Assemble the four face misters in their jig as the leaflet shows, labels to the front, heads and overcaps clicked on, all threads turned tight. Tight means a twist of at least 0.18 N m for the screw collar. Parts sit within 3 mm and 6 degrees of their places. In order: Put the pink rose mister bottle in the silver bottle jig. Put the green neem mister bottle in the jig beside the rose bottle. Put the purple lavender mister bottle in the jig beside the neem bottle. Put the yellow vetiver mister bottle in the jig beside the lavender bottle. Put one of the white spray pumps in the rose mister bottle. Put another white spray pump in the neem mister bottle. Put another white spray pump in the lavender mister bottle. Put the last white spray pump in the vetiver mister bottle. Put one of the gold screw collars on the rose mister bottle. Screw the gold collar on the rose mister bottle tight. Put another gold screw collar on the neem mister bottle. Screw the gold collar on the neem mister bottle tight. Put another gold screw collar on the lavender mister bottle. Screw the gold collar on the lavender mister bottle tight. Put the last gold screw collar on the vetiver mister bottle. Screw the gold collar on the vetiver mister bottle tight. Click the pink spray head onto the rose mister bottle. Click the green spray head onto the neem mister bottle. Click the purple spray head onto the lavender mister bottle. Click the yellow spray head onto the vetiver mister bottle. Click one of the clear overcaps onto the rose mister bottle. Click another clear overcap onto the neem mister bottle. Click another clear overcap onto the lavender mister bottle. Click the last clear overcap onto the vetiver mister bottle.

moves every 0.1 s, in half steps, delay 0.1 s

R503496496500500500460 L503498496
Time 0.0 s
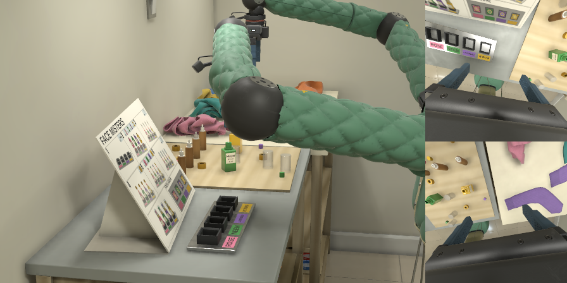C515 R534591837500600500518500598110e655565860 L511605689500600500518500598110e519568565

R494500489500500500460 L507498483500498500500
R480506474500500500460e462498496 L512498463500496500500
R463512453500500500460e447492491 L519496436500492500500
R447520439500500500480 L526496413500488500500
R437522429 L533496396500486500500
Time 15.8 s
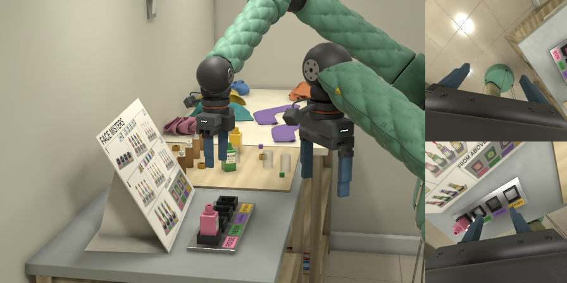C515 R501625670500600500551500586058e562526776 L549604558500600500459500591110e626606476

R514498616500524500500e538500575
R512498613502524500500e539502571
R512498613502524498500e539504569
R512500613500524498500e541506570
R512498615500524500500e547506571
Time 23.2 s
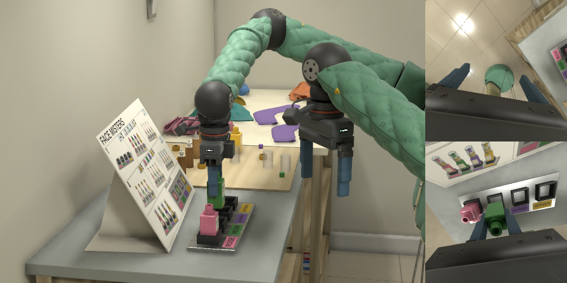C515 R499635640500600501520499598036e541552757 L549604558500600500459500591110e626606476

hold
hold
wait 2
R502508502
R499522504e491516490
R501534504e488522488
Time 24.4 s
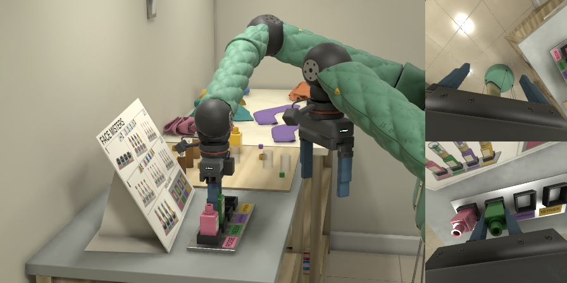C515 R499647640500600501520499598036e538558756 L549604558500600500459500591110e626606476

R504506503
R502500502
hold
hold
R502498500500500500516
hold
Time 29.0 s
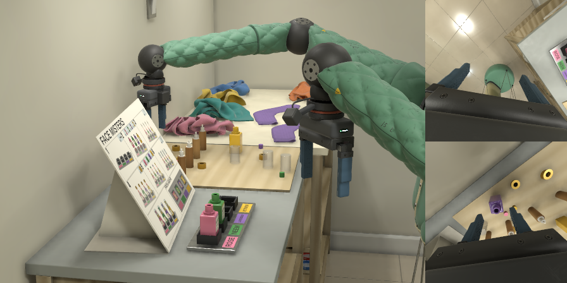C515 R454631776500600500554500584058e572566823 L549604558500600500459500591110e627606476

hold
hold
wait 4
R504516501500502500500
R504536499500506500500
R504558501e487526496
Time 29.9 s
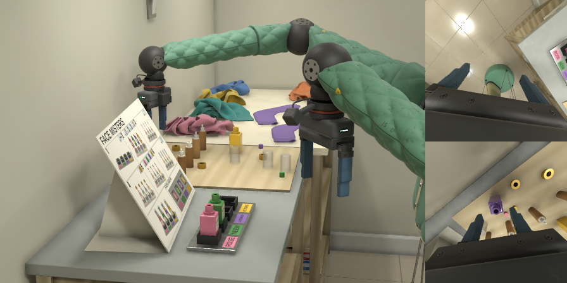C515 R454635775500600500555499583058e571567823 L549604558500600500459500591110e627606476

R502564500e487528496
R502558500e485532495
R502544500e485528493
R504528501e485518492
R504514501
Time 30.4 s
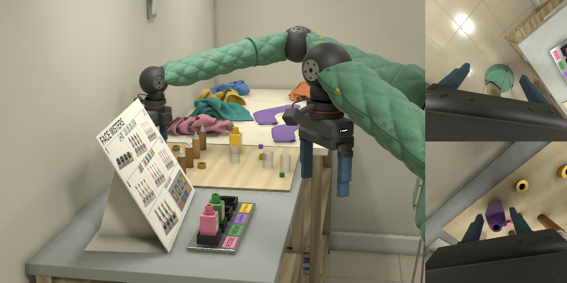C515 R454649775500600500556499583058e570572823 L549604558500600500459500591110e627606476

R502504500
hold
R502498502
R502498502500500500460
R502498502500500500460
R504498501500500500460
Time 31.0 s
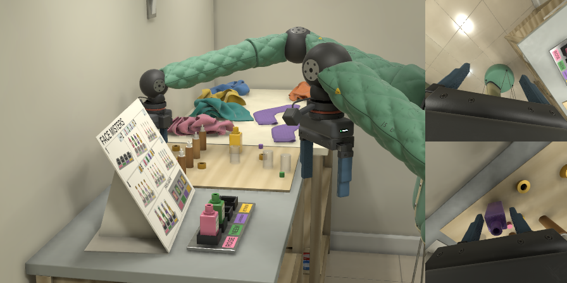C515 R454650775500600500556499583052e570573823 L549604558500600500459500591110e627606476

R504496501500500502460
hold
R502498502
hold
hold
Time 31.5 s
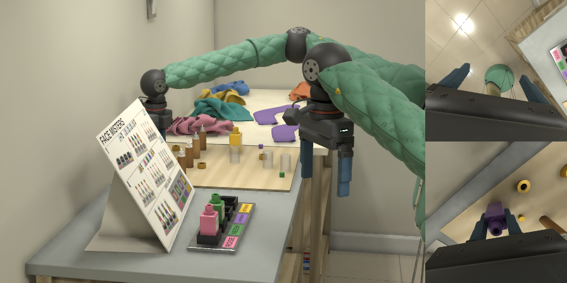C515 R454650775500600500556500583036e570573824 L549604558500600500459500591110e627606476

hold
hold
R502468500
R502438498500498500500
R508412489500490500500e498472488
R514408474500480500500e497466483
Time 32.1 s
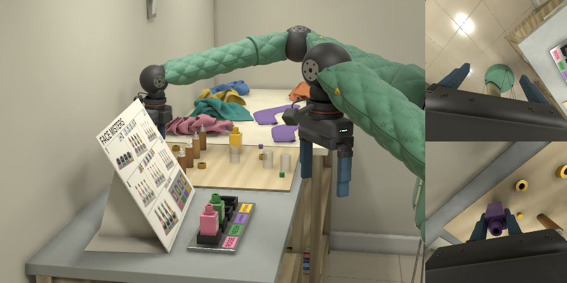C515 R454642775500600500555500584036e571569824 L549604558500600500459500591110e627606476

R524418449500470500500e495468481
R534436429500462500500e491474480
R540458413500456500500e487482480
R542472405498456500500e482488477
R544486402498454498500e478496474
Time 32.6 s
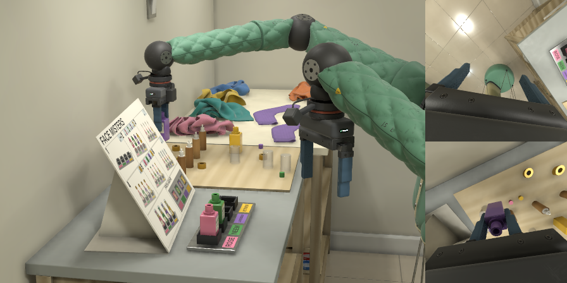C515 R462626758499600501526500597036e572561821 L549604558500600500459500591110e627606476

R545490400500452498500e476498472
R544496402500454500500e474500471
R546500402498454500500e471502469
R547502400498452500500e469504467
R547504398500452500500e466504462
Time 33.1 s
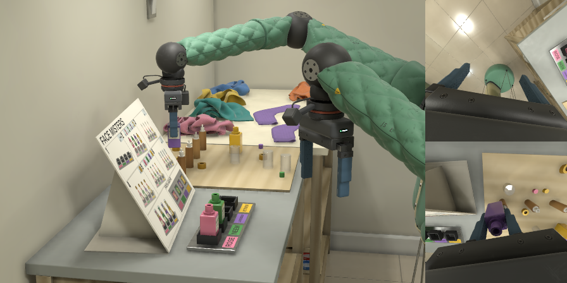C515 R473625731500600500484500599036e567560815 L549604558500600500459500591110e627606476

R545504400500454500500e464504458
R545504400498454500500e463506455
R544504402498452500500e461508453
R547504400500452500500e460506449
R547504400500452500500e459506443
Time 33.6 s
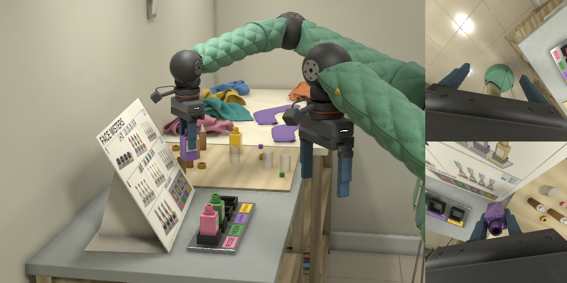C515 R483627705500600500444500583036e559559805 L549604558500600500459500591110e627606476

R547504400500452500500e459508441
R544502402498454500500e459508439
R545504400498454500500e458510434
R544504402500454500500e458512432
R546506402500454500500e459512426
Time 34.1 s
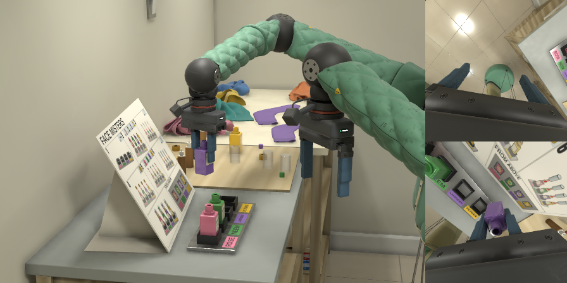C515 R494629678500600500415500552036e550560790 L549604558500600500459500591110e627606476

R540510413500458500500e464512433
R537516425498462500500e467518440
R524522449498472500500
R514524474500482500500
R508514491500490500500
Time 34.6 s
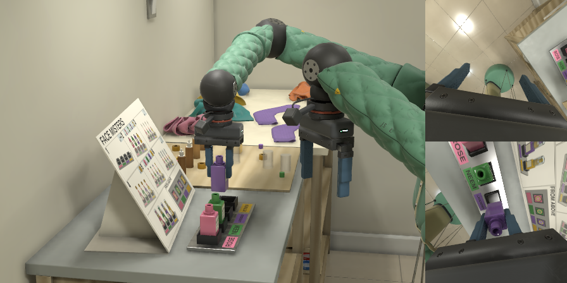C515 R503634659500600500403500523036e543563778 L549605558500600500459500591110e626606476

hold
hold
hold
hold
hold
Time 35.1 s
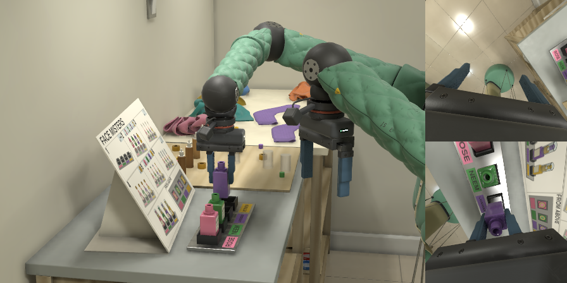C515 R503635658500600500402500520036e543564778 L549604558500600500459500591110e626606476

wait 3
R502508502
R501520504
R501534504
R502540502
R502540500e488524488
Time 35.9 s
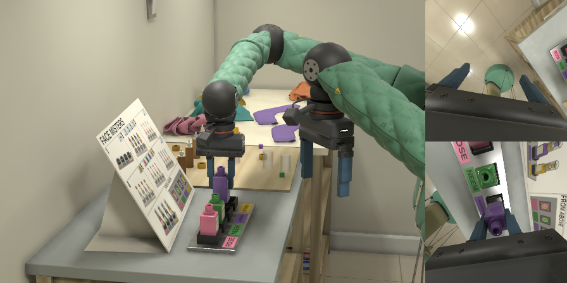C515 R503641659500600500402500520036e542568778 L549604558500600500459500591110e626606476

R504534501e490520488
R504528501e491518490
R502522502
R502508502
hold
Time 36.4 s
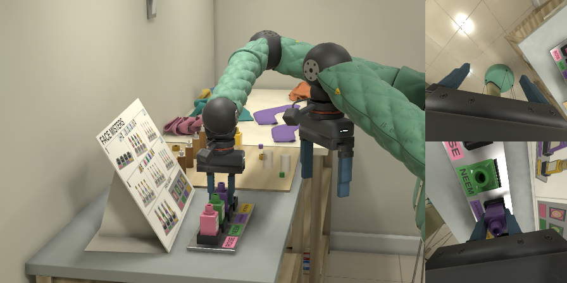C515 R503649659500600500402500520036e541571777 L549604558500600500459500591110e626606476

hold
R502498502500502500516
hold
hold
hold
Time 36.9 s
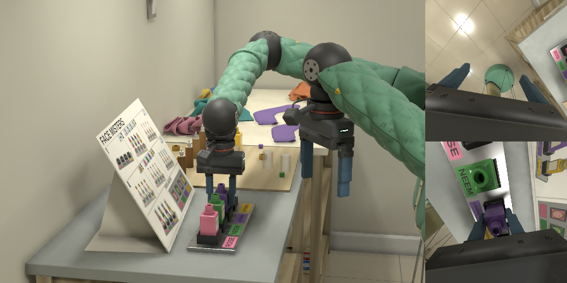C515 R503649659500600500402500520052e541571777 L549604558500600500459500591110e626606476

hold
R504496501
R504486501
R502466500
R502444502
R502426502e507470495
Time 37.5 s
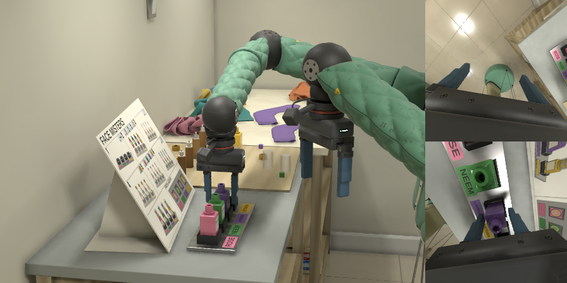C515 R503645659500600500402500520052e541568778 L549604558500600500459500591110e626606476

R503424519e513468508
R506436550e522476536
R509458582500500500506e532492566
R510474603e538500579
R510486611e543508586
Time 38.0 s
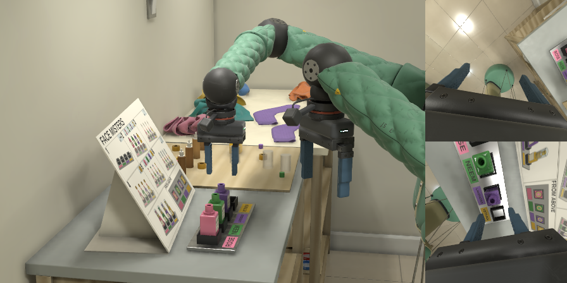C515 R504630670500600500402500520052e550562791 L549604558500600500459500591110e626606476

R512492613500502500500e547512587
R512496613e549514585
R510494611e550514579
R510494611e554516578
R512496613500502498500e558518576
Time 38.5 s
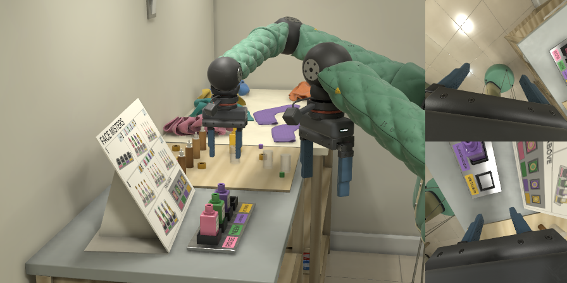C515 R506629699499600500402500521058e565564815 L549604558500600500459500591110e627606476

R510494611e557518570
R510492613e562516569
R512494613e564518567
R512494613502502500500e565522563
R510494615e565524559
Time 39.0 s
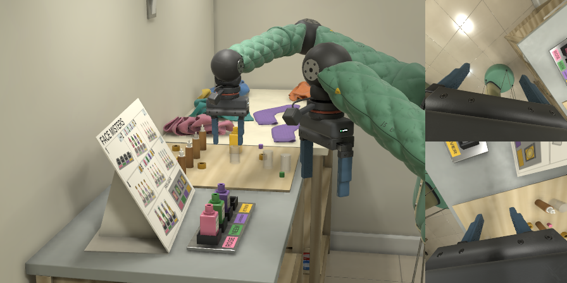C515 R509628728500600499402500522058e583569834 L549604558500600500459500591110e627606476

R510496613e568522556
R510496613e569520552
R511494609500502500500e564520545
R512494613e568524545
R512494613e566524541
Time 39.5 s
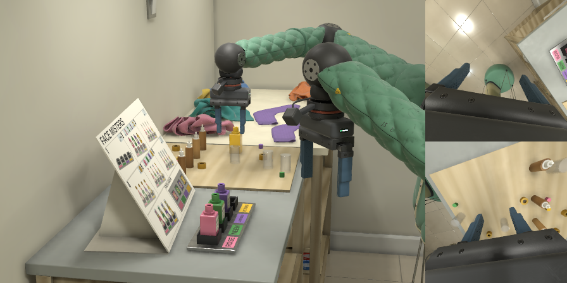C515 R512627757500600500403500523058e603574848 L549604558500600500459500591110e627606476

R512496613e563520535
R510494613
R510494611500502500500
R510496613
R510500603e549516520
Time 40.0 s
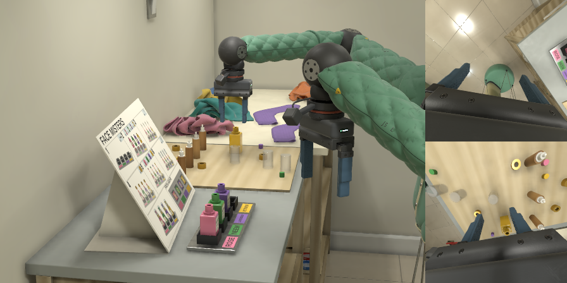C515 R514627786500600499403500524058e621581857 L549604558500600500459500591110e627606476

R511506595502502500500
R508514572
R504522547
R502518525
R503508509
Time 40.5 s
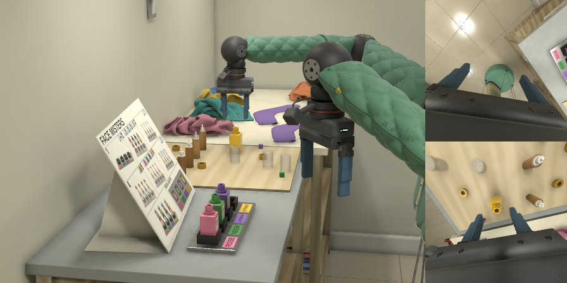C515 R516630805500600500403500525058e630584860 L549604558500600500459500591110e627606476

hold
hold
hold
hold
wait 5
R502516500500498500500
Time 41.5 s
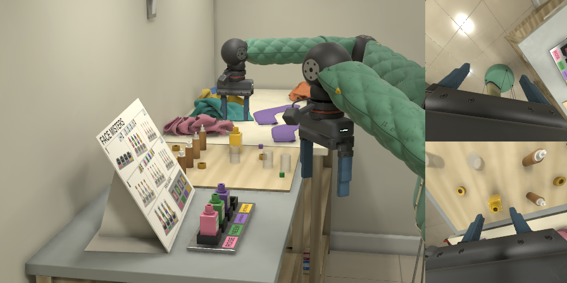C515 R516631806500600500403500525058e630585860 L549604558500600500459500591110e627606476

R502538498
R502558498500498500500
R502566500e496514501
R504560501
R504546501
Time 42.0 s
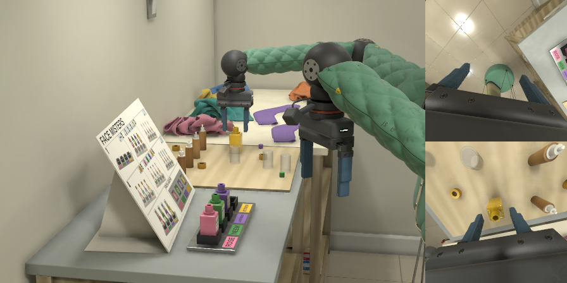C515 R516644806500600500403500524058e630588861 L549604558500600500459500591110e627606476

R502530498
R502516500
hold
R502500500
R502498500500500500460
